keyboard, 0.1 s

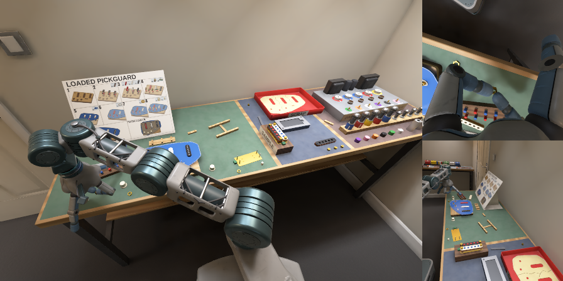R -393 582 333, 2 100 10, -98 0 20, 6, tips 0 -12 127, 119 0 142, 0 13 128, -124 0 138. Base. Head -3 44. Camera 618, 0 69 72, 100 0 0

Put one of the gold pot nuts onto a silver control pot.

> d18 r1 w13 q7 x6
